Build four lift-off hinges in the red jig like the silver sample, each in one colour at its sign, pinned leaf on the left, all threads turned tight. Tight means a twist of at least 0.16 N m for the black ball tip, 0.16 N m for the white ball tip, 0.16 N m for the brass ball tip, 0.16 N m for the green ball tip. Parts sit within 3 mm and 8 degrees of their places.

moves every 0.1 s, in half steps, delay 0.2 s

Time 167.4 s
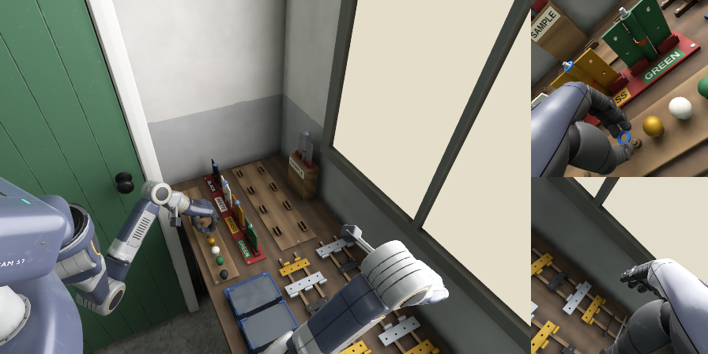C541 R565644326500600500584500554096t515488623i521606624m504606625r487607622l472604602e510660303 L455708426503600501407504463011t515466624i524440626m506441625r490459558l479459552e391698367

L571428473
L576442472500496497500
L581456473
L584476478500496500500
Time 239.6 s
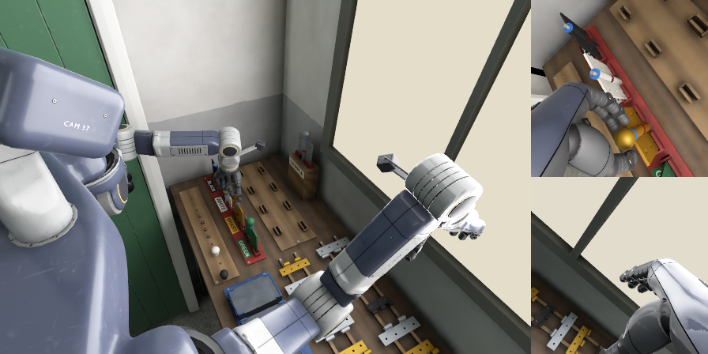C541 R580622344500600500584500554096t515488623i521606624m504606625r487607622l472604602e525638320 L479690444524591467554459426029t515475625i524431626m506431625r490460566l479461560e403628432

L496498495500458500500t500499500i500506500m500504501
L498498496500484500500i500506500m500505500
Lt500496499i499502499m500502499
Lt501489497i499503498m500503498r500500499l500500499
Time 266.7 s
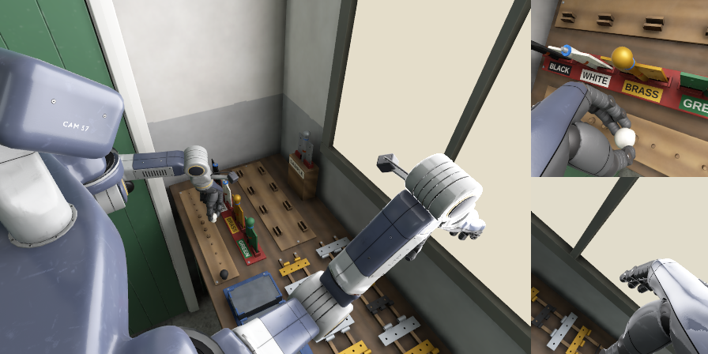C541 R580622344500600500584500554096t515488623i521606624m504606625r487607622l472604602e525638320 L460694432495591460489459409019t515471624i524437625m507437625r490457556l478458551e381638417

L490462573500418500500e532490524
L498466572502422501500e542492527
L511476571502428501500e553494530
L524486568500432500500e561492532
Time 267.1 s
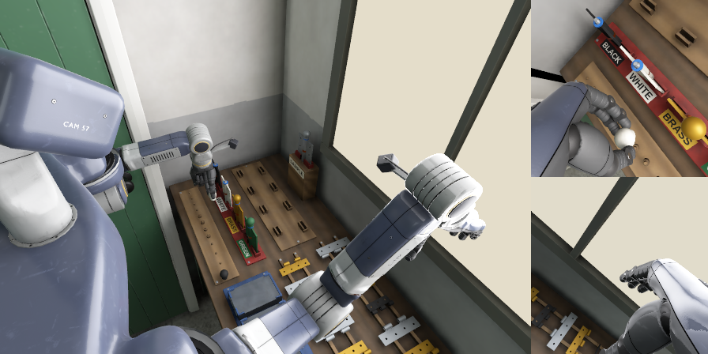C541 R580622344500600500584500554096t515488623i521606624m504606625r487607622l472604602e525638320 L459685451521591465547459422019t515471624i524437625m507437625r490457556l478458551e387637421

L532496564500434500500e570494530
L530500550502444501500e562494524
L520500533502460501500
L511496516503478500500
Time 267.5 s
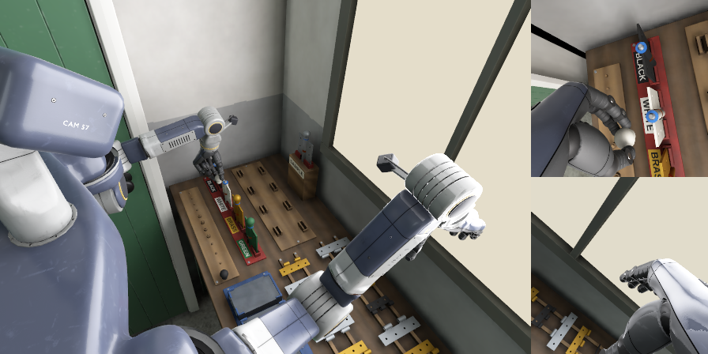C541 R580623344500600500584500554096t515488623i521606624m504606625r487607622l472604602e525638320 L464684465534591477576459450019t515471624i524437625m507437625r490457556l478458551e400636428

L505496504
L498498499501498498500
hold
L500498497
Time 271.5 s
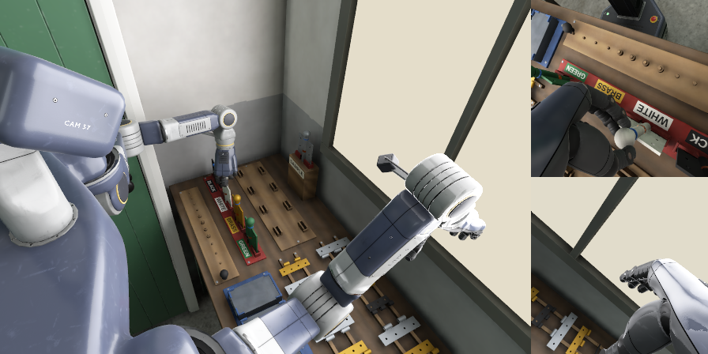C541 R580622344500600500584500554096t515488623i521606624m504606625r487607622l472604602e525638320 L467690468504591541508459591020t516472624i525437625m507437625r490457556l478458551e406624433

L506500499500414500500t500503500i500495500m500496500e501510498
L507498500500396500500t500503500i500495500m500495500r500500503l500502504
L507498500500388500500t499501500i499497500r500501504l500501503e489510494
L506498502501386498500r500502507l501502506
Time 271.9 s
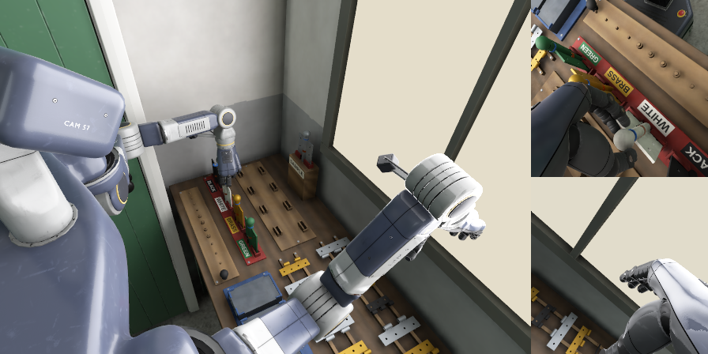C541 R580622344500600500584500554096t515488623i521606624m504606625r487607622l472604602e525638320 L467690468484591537464459584029t516476624i525432625m507433625r490457556l478458551e405626433

L505498504503386500500r500501504l501500503
L504498505500386500500r500499503l500500503e484506495
L502498507500386500500r500500502l500500502
L500496507500386500500r500500502
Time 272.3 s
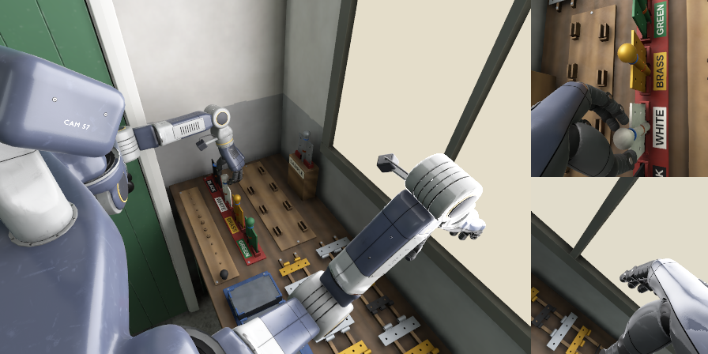C541 R580622344500600500584500554096t515488623i521606624m504606625r487607622l472604602e525638320 L468690468461591513413459528032t515476624i524430625m507430625r490459563l478460556e401629431

L499498504501386498500e485504494
L495498504500386500500r500501501l501500501
L492498504500386500500r500501501
L492498504500386500500r500501501l500501501e497506498
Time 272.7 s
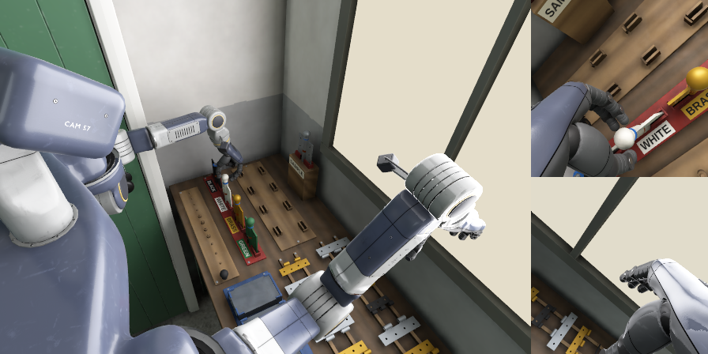C541 R580622344500600500584500554096t515488623i521606624m504606625r487607622l472604602e525638320 L468690469467591475427459445032t515476624i524430625m507430625r490459565l478460558e397630429

L493498502500386500500l500501501e503504500
L493498500502386501500
L492498497502386501500e513510500
L491498496500386500500e517512500
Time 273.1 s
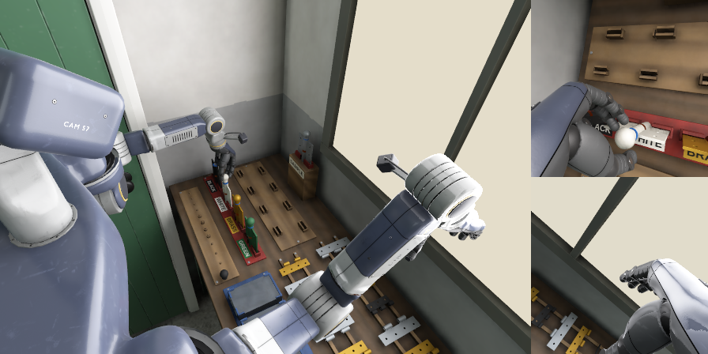C541 R580622344500600500584500554096t515488623i521606624m504606625r487607622l472604602e525638320 L467690470493591460484459410032t515476624i524430625m507430625r490460566l479461560e397632428

L490498493500386500500e523516500
L490498493500390500500t500496500i500504500m500505500e526520499
L495498494500406500500t500495500e526518499
L496498492500426500500i500504500m500506500e523514500
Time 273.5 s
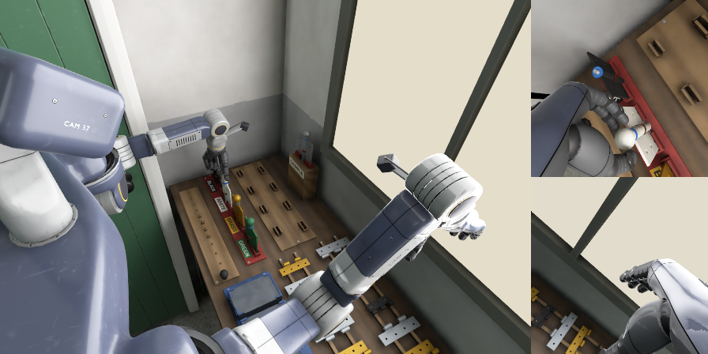C541 R580622344500600500584500554096t515488623i521606624m504606625r487607622l472604602e525638320 L467690469525591468557459429031t515476624i524430625m507430625r490460566l479461560e400635428

L496498495500458500500t500501500i500504500m500506500
L498498499500484500500i500504500m500506500
Li500504500m500500499
L500498497i500505500
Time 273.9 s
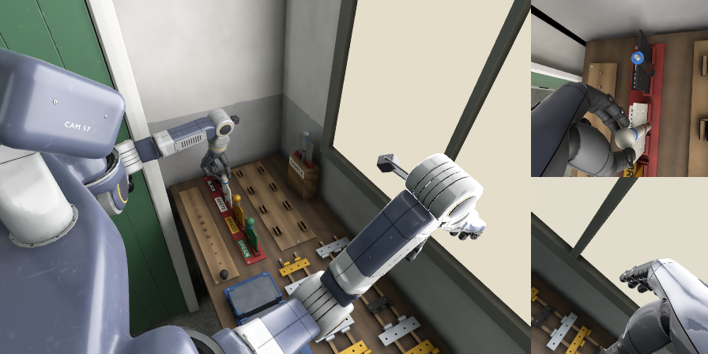C541 R580622344500600500584500554096t515488623i521606624m504606625r487607622l472604602e525638320 L466690469537591482582459461023t514474624i524436625m507437626r490460566l479461560e403637428

Li500505500
Lt501494499i500501499m499504499l500500499
L501498496500506500500t501491498i499501499m499506499r500500497l501500498
L501498498500530500500l501500497
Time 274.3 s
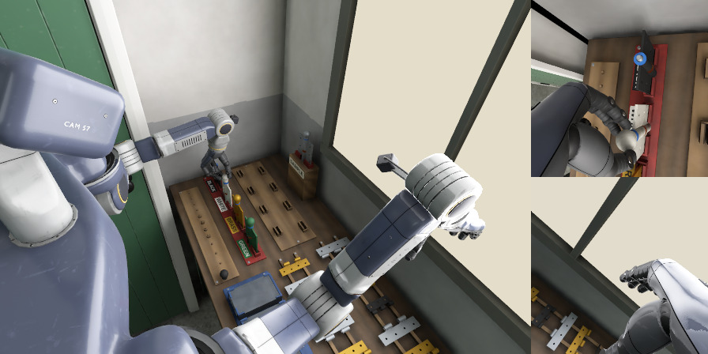C541 R580622344500600500584500554096t515488623i521606624m504606625r487607622l472604602e525638320 L466690469537591483583459461022t515475624i524439626m506437625r490460566l479461560e403637428

L503498500500558500500t501492499i499504499r500500497
L504498501500584500500t500491498i499506498m500504499r500500497l501500497e484480505
L508498503500604500500t499491498r500500497
L509498502501612498500r500500497l500499498e483482502
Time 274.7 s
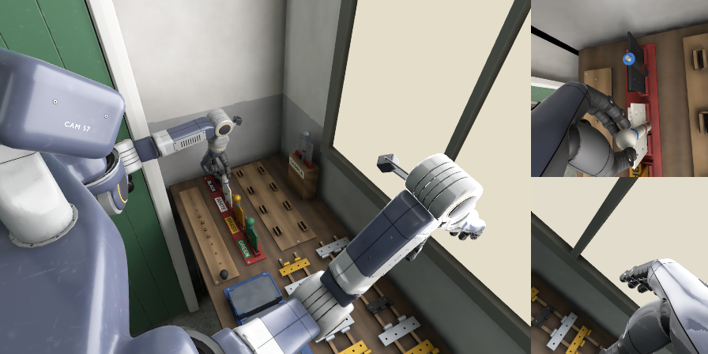C541 R580622344500600500584500554096t515488623i521606624m504606625r487607622l472604602e525638320 L467689469530591472567459439020t516473624i523437625m506440625r490460563l479461557e400635428

L508498499501614498500t499490497m500504498r500500497l500500498e483480502
L508500496500614500500t499489497i499507498m500505498l500500498
L508498493500614500500t499487497r500499498l500499498
L507498490501614498500i499508498m500506498e499490504
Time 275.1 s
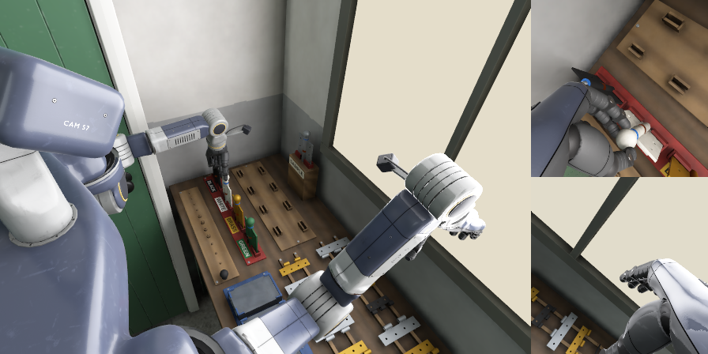C541 R580622344500600500584500554096t515488623i521606624m504606625r487607622l472604602e525638320 L467690470500591459500459409019t516473624i523438625m506440625r490460559l479461554e397631429

L507498490501614498500l500499499e504488505
L504498491501614498500r499499499l500499499e511492506
L503498490501614498500e515496506
L501498488500614500500e520496507
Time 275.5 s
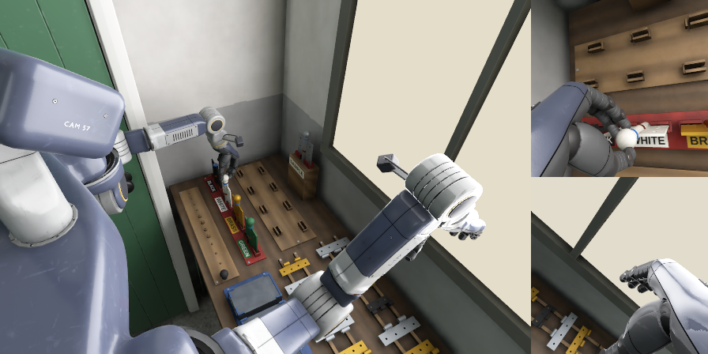C541 R580622344500600500584500554096t515488623i521606624m504606625r487607622l472604602e525638320 L468690469469591473431459440019t515473624i523438625m506441625r490459557l479459552e397629430

L500498487500616500500t499486496r500498499l500499499e524496508
L497500488500616500500t499489497i499506498m500504498e524494508
L494500488500614500500t499490497i499505498e524492508
L493498490500614500500t499491498e524492508
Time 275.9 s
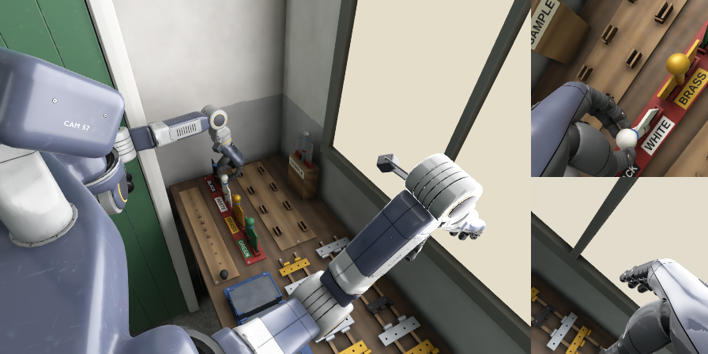C541 R580622344500600500584500554096t515488623i521606624m504606625r487607622l472604602e525638320 L468690468460591506410459513019t515473624i523438625m506441625r490458556l478458551e401628431

L492498491500614500500t499489497e522490507
L490498493500614500500t499491498e520486507
L491498496500612500500e518488506
L492498497500596500500t498491498e515488506
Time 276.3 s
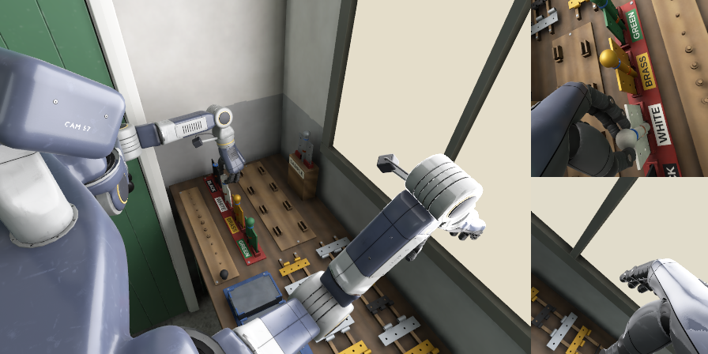C541 R580622344500600500584500554096t515488623i521606624m504606625r487607622l472604602e525638320 L468690468482591537459459582019t515473624i523438625m506440625r490457556l478458551e405625433

L491498498500574500500t499492499i500505499m500504499e511488506
L494498498500542500500t500497500i500501500m500501500
L497500498500510500500t501501500i500499500m500499500
L501500498500472500500t501502500i499498500m500498500
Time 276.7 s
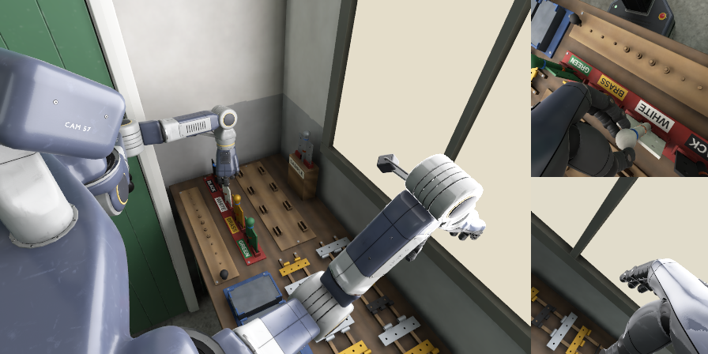C541 R580622344500600500584500554096t515488623i521606624m504606625r487607622l472604602e525638320 L467690468503591541507459591019t514473624i524438625m506440625r490457556l478458551e406623434

L504500498500440500500t500503500i500497500m500497500
L506500499500414500500t500504500i500496500m500496500e498512496
L507498500500396500500
L507496500500388500500t500501500e489510494
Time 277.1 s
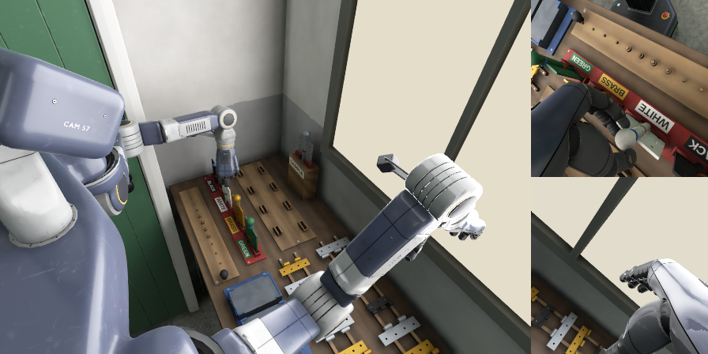C541 R580622344500600500584500554096t515488623i521606624m504606625r487607622l472604602e525638320 L467690468491591540481459589025t515476624i523435626m506437625r490457556l478458551e405625433

L507498500500386500500t500499500i500498500m500498500r500500501l500500501
L505498504501386498500m500496500r500503503l500502504e482508494
L504498505501388498500r500502506l500501503
L501498506500388500500r500501504l500501504
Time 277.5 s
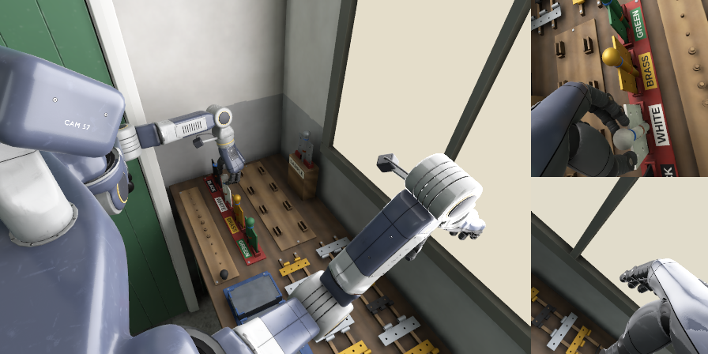C541 R580622344500600500584500554096t515488623i521606624m504606625r487607622l472604602e525638320 L468690468464591520421459546030t515477624i524431625m506433625r490457557l478458551e402628431

L499498504500386500500r500500503e484504495
L498498506500386500500r500500502l501502504
L495496506502386501500r500500502
L495498504500386500500r500500502l501501503e494506495
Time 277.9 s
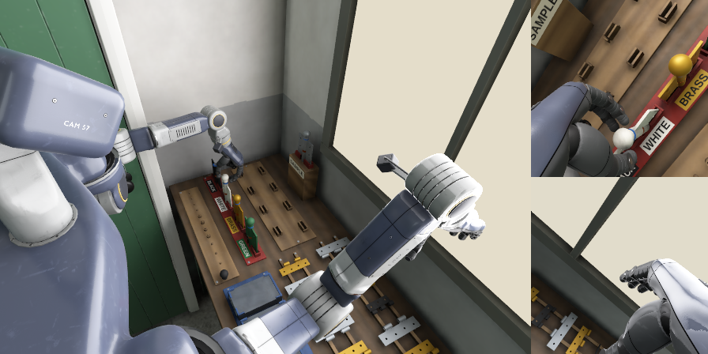C541 R580623344500600500584500554096t515488623i521606624m504606625r487607622l472604602e525638320 L468690469461591487413459471031t515477624i524431626m506430625r490459562l478460556e398629430

L493498502501386498500r500500502
L492498501502386501500r500500502e501504498
L491498498500386500500
L491498498500386500500e513510500
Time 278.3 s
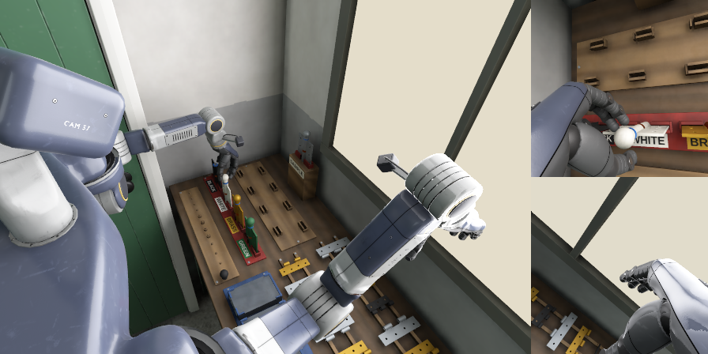C541 R580622344500600500584500554096t515488623i521606624m504606625r487607622l472604602e525638320 L467690469485591462465459416031t515477624i524431626m506430625r490459565l479461559e396631429

L491498496500386500500e519512502
L492498494500386500500e524514501
L493498492500388500500t500495500i500505500m500504500e527518501
L493498492500404500500m500505500e526518499
